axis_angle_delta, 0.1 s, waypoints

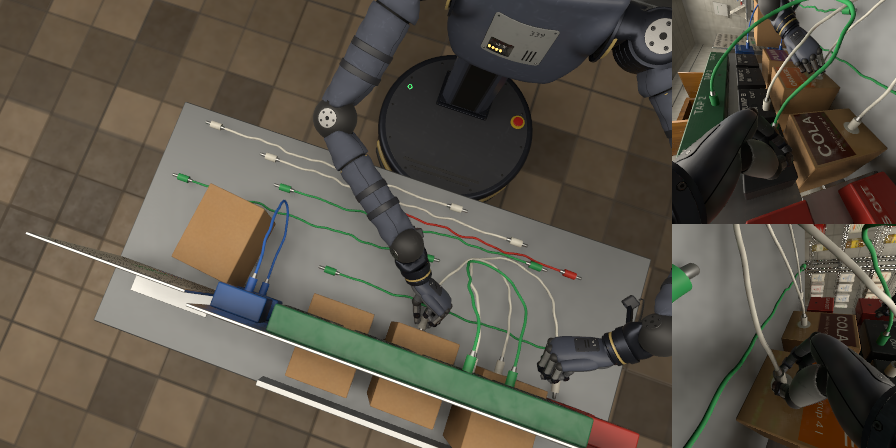R 687 38 53, 73 0 -68, 0 100 0, 4, tips 16 33 124, 16 60 125, 6 45 63, -10 43 56, -22 42 50. L 710 274 239, 70 0 -71, -1 100 -1, 0, tips 15 -41 123, 17 -53 125, 6 -44 68, -10 -41 61, -21 -40 55. Base. Camera 733 -135 1345, -15 -7 -99, -34 94 -2

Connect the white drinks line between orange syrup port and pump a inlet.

right position: 0.6 0.0 0.0; rotation: -0.01 0.01 1.00 1.0; gripper: 0.0; thumb: 0.3 3.1 -1.4; index: 0.5 -3.1 -1.5; middle: 0.0 0.0 0.0; ring: 0.0 0.0 0.0; little: 0.0 0.0 0.0
left position: 0.0 0.0 0.0; thumb: 0.0 -0.3 -0.2; index: 0.1 0.3 -0.1; middle: 0.0 0.0 0.0; ring: 0.0 0.0 0.0; little: 0.1 0.0 0.0
base: 0.0 0.0 0.0
